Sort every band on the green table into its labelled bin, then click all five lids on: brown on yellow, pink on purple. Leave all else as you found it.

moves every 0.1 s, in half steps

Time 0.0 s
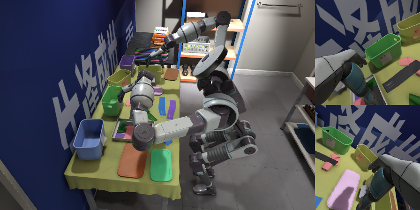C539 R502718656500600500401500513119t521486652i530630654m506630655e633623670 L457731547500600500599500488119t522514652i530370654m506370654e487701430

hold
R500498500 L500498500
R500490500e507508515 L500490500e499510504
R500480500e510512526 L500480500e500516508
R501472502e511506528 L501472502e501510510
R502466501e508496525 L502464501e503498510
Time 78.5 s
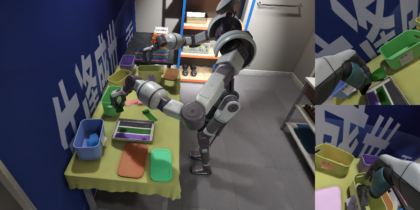C539 R483717675492600499421494561022t521536653i530579655m506579654e595690734 L440725527499600500599501488000t523450652i530432654m506438654e551675444

R459498401499464498500e439524458 L494390518502502506500m503517491
R458502397499466498500e436526453 L492392525500502508500
R456506396499468498500e435524451 L488394532501502510500
R456520396499466498500e439524450 L483406546501502510500i498531483m502517490
R456530398501466498500e445522450 L477414560501502512500
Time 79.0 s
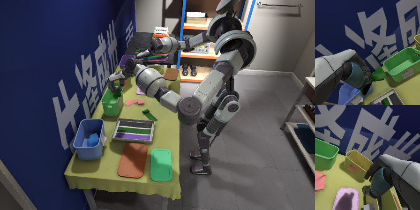C539 R472719649495600498406496535022t521536653i530579655m506579654e579697722 L437699535491600500599509487000t523450652i530432654m505438654e545668446

R458540404499466498500 L471428576501504512500
R461550409499464498500 L467440587501504510500e441496557
R465566414499464498500 L463458595501502510500e437500566
R466572420500466500500 L460464600501502510500
R466578426500468500500 L461472602501502512500
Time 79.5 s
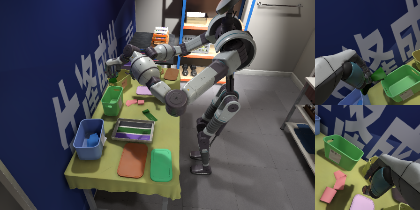C539 R462734626498600498400498504022t521536653i530579655m506579654e568702710 L427686559482598502597518484000t523450652i530431654m505438654e529667461

R471586431500468500500 L461476602501502512500
R472590433500468500500 L462482597501502512500
R475590436500468500500e481516461 L465484592501502512500e459500571
R475588436500470500500e477512461 L472492574501502510500
R476584440502472499500 L479492553500502508500
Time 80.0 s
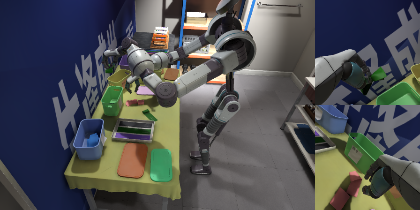C539 R455756609500600500403500477022t521536653i530579655m506579654e562707699 L418681581474596502595526483000t523450652i530431654m505438654e518668480

R481570451500476500500 L489500528
R487550466500482500500 L496500509
R493526483
R498510494
hold
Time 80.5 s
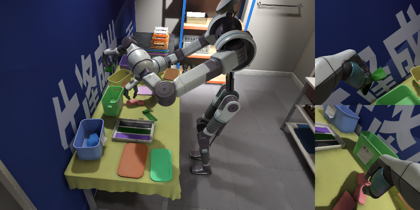C539 R452764603500600500406501467022t521536653i530579655m506579654e559709692 L417681583472596503595528483000t523450652i530431654m505438654e516668483

hold
hold
hold
hold
L499502498
hold
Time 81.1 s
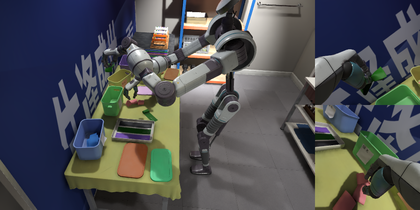C539 R452764603500600500406500467022t521536653i530579655m506579654e559709692 L417682583472596503595528483000t523450652i530431654m505438654e516669483

hold
hold
R501518502 L500524500
R501536504 L500550500499500498500
R503550503500498500500 L500586500500500494500
R499544502 L499598502500500492500e515536502
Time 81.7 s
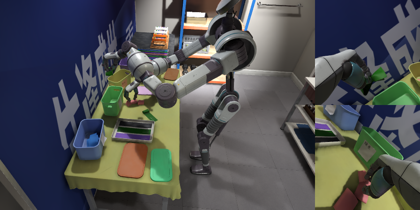C539 R453770603500600500406500467022t521536653i530579655m506579654e560710692 L417691583474597503595526483000t523450652i530431654m505438654e518673483

R499534502 L500612500500500492500e516536504
R501522502t500501500i500497500m500499500 L500614500500500492500e516538506
R500510500t500505500i500494500m500495500 L500616500500500492500e517542510
R502510501 L500616500500500492500e516542512
R502510501500500500500t500505500i500498499m500495500 L498618501498500492500e516540514
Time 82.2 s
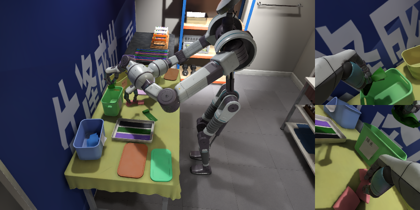C539 R452774604499600500406499466016t521540653i530577656m506576654e561712691 L418720583482598502597518483000t523450652i530431654m505438654e522683485

Rt500505500i500499499m500495500 L498616501498500492500e515538517
Rt500505500m500495500 L499610502500500494500e513536519
Rt500505500m500495500 L498602501500500494500t506452473i498531484e513532517
R502510501t500506500i500499500m500495500 L498580501501500496500t504465482i499522489m501509494
Rt500507499m500495500 L498554501499500496500t500491495i499504497m501494498
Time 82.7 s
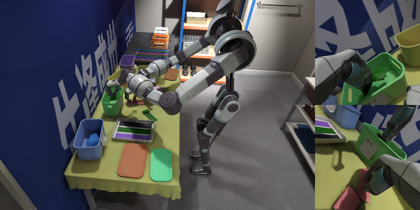C539 R452774604499600499406499466010t521543654i530578655m506569655e562712691 L418747583489599501598511482000t523450652i530431654m505438654e525692490

Rt500503499m500495500 L498528501499500498500t499511500i500491500m500484500
Rm500494500 Lt499515501i501489501m501483501
Rm500493499 Lt499517502i501488502m500485502
Rt502522493i500488496m500493496 Lt500509501i500495501m500495501
Rt505539483i499476491m501487492 Lt500502500
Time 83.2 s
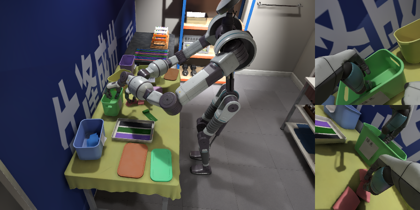C539 R452774603499600499406499466002t522548653i530576654m506565656e561712691 L418751583490599501598510482025t521465653i530420655m506419655e526693491

Rt507549472i499468485m501483489 Lt500498500i500501500m500502500
Rt507542474 L500498500
hold
L500498500
L498498501
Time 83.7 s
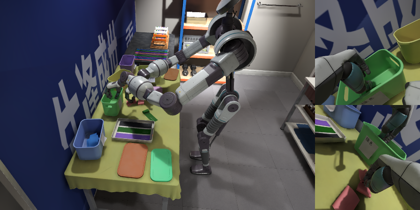C539 R452775604499600500406499466000t524556650i531570653m511566655e562712691 L418751584490599501598510482022t521463653i530421655m506421655e526693491

hold
hold
hold
Rm497481490
hold
R503496497 L499488498
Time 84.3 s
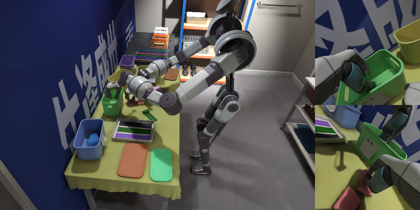C539 R452775604499600500406499466000t523558650i531570653m505563654e562712691 L418750583490599501598510482022t521463653i530421655m506421655e526693491

R502472501t506539476i498473486m502483490 L500466500
R501438502t506539476i498472486 L500438500
R498406501m503485491e480468520 L501416498e485464483
R500392500e475462521 L514412482e491462467
R500388500e474462519 L530426457499498498500e506468447
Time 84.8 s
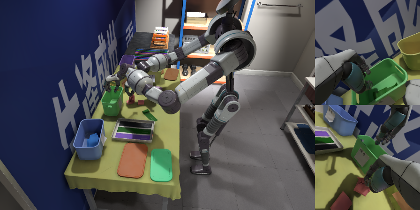C539 R452755604499600500406499466000t522559650i530571653m505562654e559706695 L420732581489599501598511483022t521463653i530421655m506421655e523687487

R500388500e473464515 L546460434499498496500
R498386501e471460514 L553492420501498496500
R494386508e469456515 L557522412500498494500
R488388518500502500500e471454516 L557540412
R481392530501502502500 L554546417498498494500
